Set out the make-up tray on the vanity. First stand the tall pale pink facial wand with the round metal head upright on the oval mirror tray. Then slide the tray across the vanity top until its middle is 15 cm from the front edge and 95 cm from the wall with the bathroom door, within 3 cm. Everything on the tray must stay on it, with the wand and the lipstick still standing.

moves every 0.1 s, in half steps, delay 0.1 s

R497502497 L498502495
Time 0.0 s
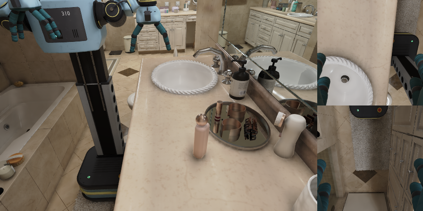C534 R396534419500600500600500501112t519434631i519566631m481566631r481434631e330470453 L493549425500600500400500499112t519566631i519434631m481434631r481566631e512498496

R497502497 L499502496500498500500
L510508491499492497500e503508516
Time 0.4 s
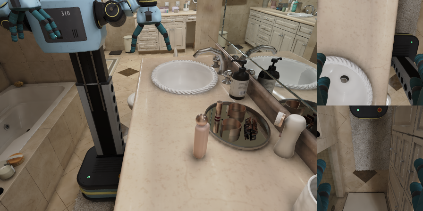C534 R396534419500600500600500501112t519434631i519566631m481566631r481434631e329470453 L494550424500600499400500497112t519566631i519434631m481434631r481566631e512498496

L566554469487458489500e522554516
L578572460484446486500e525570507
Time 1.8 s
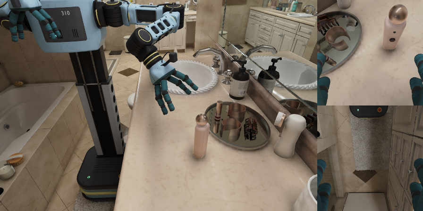C534 R396534419500600500600500501112t519434631i519566631m481566631r481434631e329469453 L515579378558569457436506424112t519566631i519434631m481434631r481566631e517532469

L478460437465506475500e491480471
L484474460476506485500e496488488
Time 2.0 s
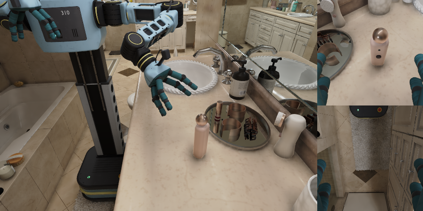C534 R396534419500600500600500501112t519434631i519566631m481566631r481434631e329469453 L513574371563557448435503424112t519566631i519434631m481434631r481566631e515530464

hold
hold
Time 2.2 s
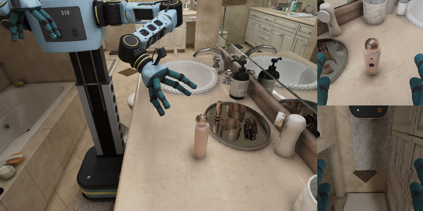C534 R396534419500600500600500501112t519434631i519566631m481566631r481434631e329469453 L512572368565551443434500425112t519566631i519434631m481434631r481566631e514529462

hold
hold
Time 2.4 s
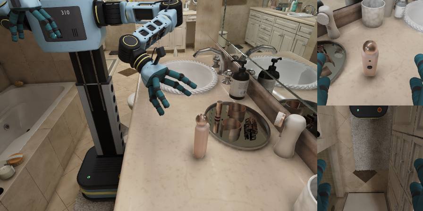C534 R396534419500600500600500501112t519434631i519566631m481566631r481434631e329469453 L512571368564550442433500425112t519566631i519434631m481434631r481566631e514528462

hold
hold
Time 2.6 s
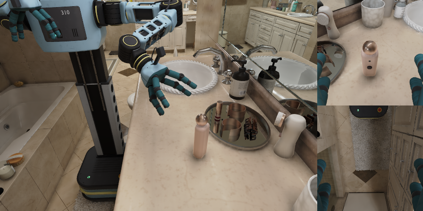C534 R396534419500600500600500501112t519434631i519566631m481566631r481434631e329469453 L512571367564550442433499425112t519566631i519434631m481434631r481566631e514528462

L497502497
L496504494
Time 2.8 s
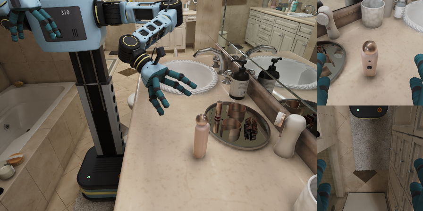C534 R396534419500600500600500501112t519434631i519566631m481566631r481434631e329469453 L512571367564550442433500425112t519566631i519434631m481434631r481566631e514528462

hold
hold
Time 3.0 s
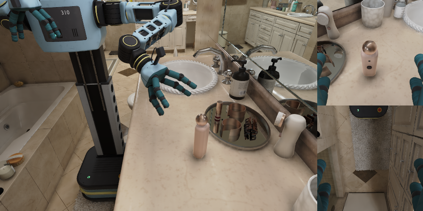C534 R396534419500600500600500501112t519434631i519566631m481566631r481434631e329469453 L512572367564550442433500425112t519566631i519434631m481434631r481566631e514528461

hold
hold
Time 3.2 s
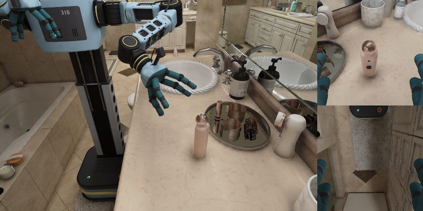C534 R396534419500600500600500501112t519434631i519566631m481566631r481434631e329469453 L512572367564550442433500425112t519566631i519434631m481434631r481566631e514528461

L502510494t500492500i500508500m500508500r500492500
L508520490t500488500i500512500m500512500r500488500
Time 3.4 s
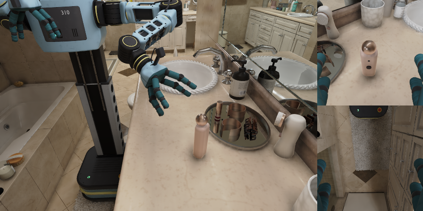C534 R396534419500600500600500501112t519434631i519566631m481566631r481434631e329469453 L512572367564550442433500425112t519566631i519434631m481434631r481566631e514528461

L518536481t500489500i500512500m500512500r500488500
L527550473t500490500i500511500m500511500r500489500
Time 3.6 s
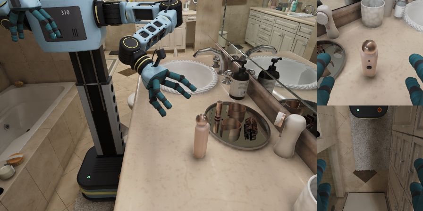C534 R396534419500600500600500501112t519434631i519566631m481566631r481434631e329469453 L513573367564550442433500425098t519557631i519442631m481442631r481558631e514529461

L533562467t500496501i500506501m500506501r500494501
L538568465501500498500t500484501i500524501m500524501r500476501
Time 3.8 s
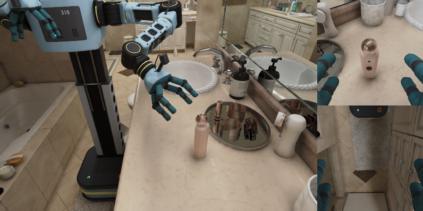C534 R396534419500600500600500501112t519434631i519566631m481566631r481434631e329469453 L516578364565550442434500425086t519551632i519449632m481449632r481551632e513530459

L536568464t500497500i500505500m500505500r500495500
L536564466t500485499i500524498m500524498r500476498
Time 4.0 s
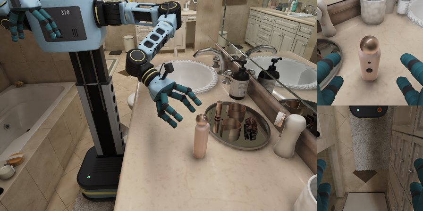C534 R396534419500600500600500501112t519434631i519566631m481566631r481434631e329469453 L518582362565550443434500425070t519544632i519458633m481458633r481542633e512531458

L529554472500500500500t500506498i500491498m500491498r500509498
L520540480t500506499m500490499r500510499
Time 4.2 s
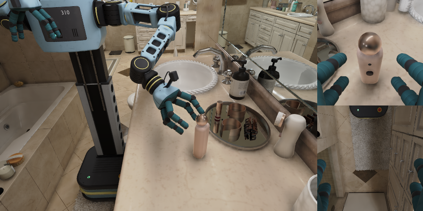C534 R396534419500600500600500501112t519434631i519566631m481566631r481434631e329469453 L521587359565550443434500425059t519540632i519465632m481465632r481535632e511532456

L511524487i500486499
hold
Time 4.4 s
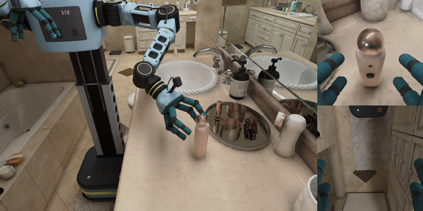C534 R396534419500600500600500501112t519434631i519566631m481566631r481434631e329469453 L523591358565550443434500425077t519548631i519454631m481454632r481546632e510534454

hold
hold
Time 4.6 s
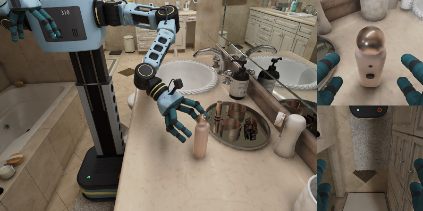C534 R396534419500600500600500501112t519434631i519566631m481566631r481434631e329469453 L524591358565550443434500425080t519548631i519452631m481452631r481548631e510534454

hold
L503506492t500495500i500505500m500504500r500496500
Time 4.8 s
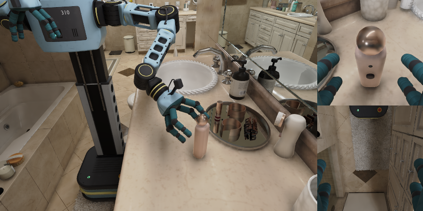C534 R396534419500600500600500501112t519434631i519566631m481566631r481434631e329469453 L524591358565550443434500425080t519548631i519452631m481452631r481548631e510534454

L508508488
L515512482t500495500i500505500m500504500r500496500
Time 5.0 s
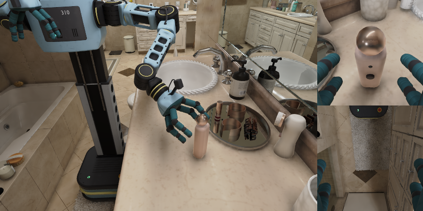C534 R396534419500600500600500501112t519434631i519566631m481566631r481434631e329469453 L524591357565550443434500425076t519546631i519454631m481453631r481547631e510534454

L518514479t500495500i500505500m500504500r500496500
L518514479t500495500i500505500m500504500r500496500
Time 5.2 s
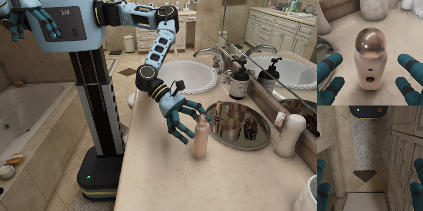C534 R396534419500600500600500501112t519434631i519566631m481566631r481434631e329469453 L526592356565550443434500425069t519543631i519457631m481456631r481544631e509534452

L515512482t500495500i500505500m500504500r500496500e499494497
Lt500495500i500505500m500504500r500496500
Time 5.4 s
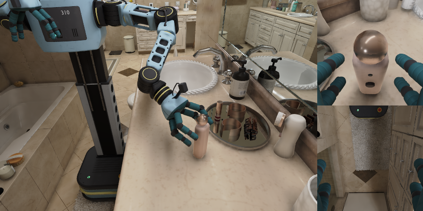C534 R396534419500600500600500501112t519434631i519566631m481566631r481434631e329469453 L527593354565550443434500425063t519539631i519460631m481458631r481542631e508535451

Lt500495500i500505500m500504500r500496500
Lt500495500i500505500m500505500r500495500
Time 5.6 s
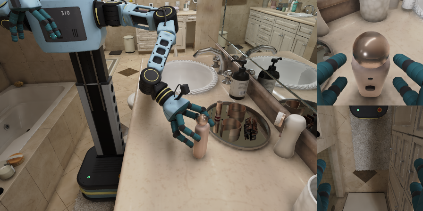C534 R396534419500600500600500501112t519434631i519566631m481566631r481434631e329469453 L528594354565550443434500425057t519536631i519463631m481460631r481540631e508534451

Lt500495500i500505500m500505500r500495500
Lt500495500i500505500m500505500r500495500
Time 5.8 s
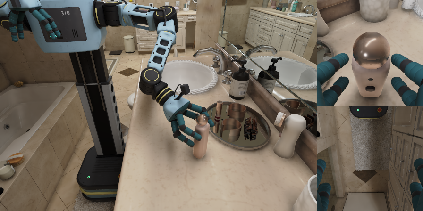C534 R396534419500600500600500501112t519434631i519566631m481566631r481434631e329469453 L528594354565550443434500425053t519534631i519465631m481462631r481538631e508534451

Lt500495500i500505500m500505500r500495500
Lt500495500i500505500m500505500r500495500
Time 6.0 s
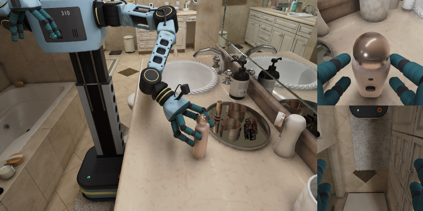C534 R396534419500600500600500501112t519434631i519566631m481566631r481434631e329469453 L528594354565550443434500425047t519531631i519468631m481465631r481535631e508534451

Lt500495500i500505500m500505500r500495500
Lt500500499i500505500m500505500r500495500
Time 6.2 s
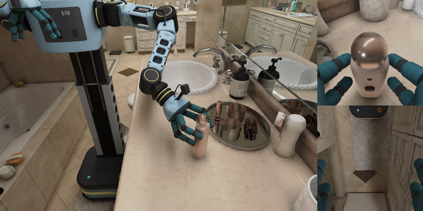C534 R396534419500600500600500501112t519434631i519566631m481566631r481434631e329469453 L528594354565550443434500425042t519529631i519470631m481468631r481532631e508534451

Lt500501500i500499500m500505500r500495500
Li500499500m500506500r500494500
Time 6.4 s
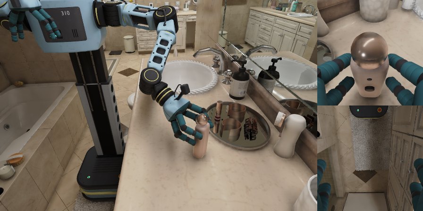C534 R396534419500600500600500501112t519434631i519566631m481566631r481434631e329469453 L528594354565550443434500425042t519529631i519471631m481470631r481530631e508534451

Li500499500m500502500r500499500
Lt500494499i500511498m500510498r500490498
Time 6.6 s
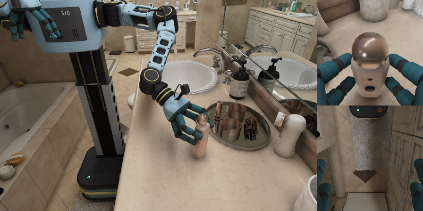C534 R396534419500600500600500501112t519434631i519566631m481566631r481434631e329469453 L528594354565550443434500425043t519530631i519470631m481471632r481529632e508534451

L499500496t500488497i500520495m500519494r500481494
L501494496t500483495i500526492m500526491r500473491
